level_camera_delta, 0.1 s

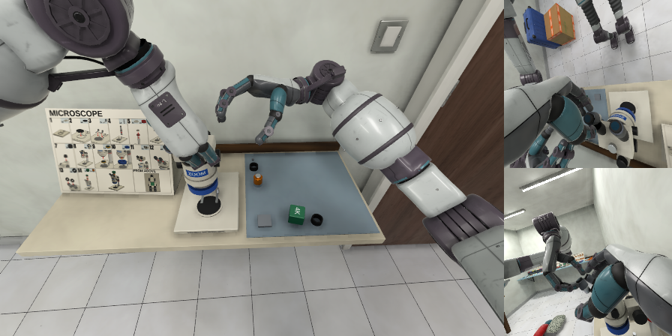R -22 254 417, -50 47 -72, -84 -45 30, 78, tips 21 7 154, 34 107 155, 9 105 155. L -119 262 359, -1 73 68, -62 -54 57, 33, tips 21 -32 153, 34 -85 155, 9 -85 155. Base. Head -3 43. Camera 1351, 0 68 73, 100 0 0

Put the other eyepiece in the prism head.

R512520543515498490483t500510500i500490500m500492500 L492489494489486495521t500511500i500488500m500489500 B500500500
